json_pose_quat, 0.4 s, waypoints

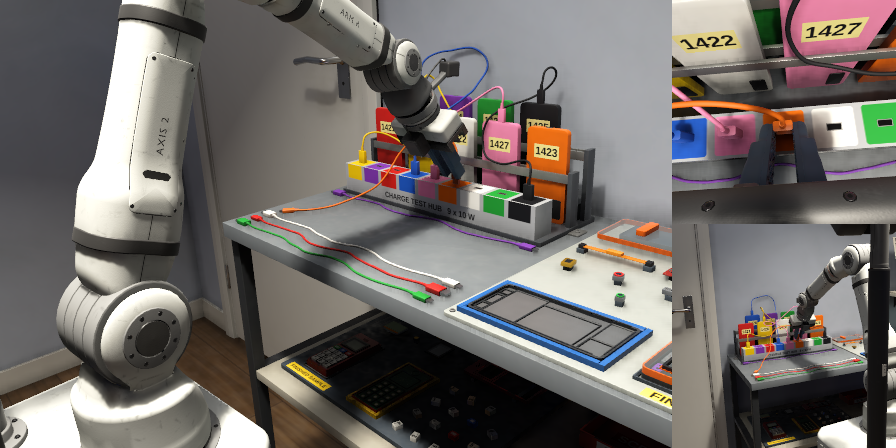R 655 4 870, 57 -5 -82, -8 -100 0, 15. Base. Camera -181 -621 1152, 63 70 -34, 72 -69 -7
{"arm": {"position": [0.655, 0.004, 0.870], "rotation": [0.013, 0.954, -0.039, 0.297], "gripper": 0.015}, "base": [0.000, 0.000, 0.000]}

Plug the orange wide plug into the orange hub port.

{"arm": {"position": [0.655, 0.004, 0.856], "gripper": 0.000}}
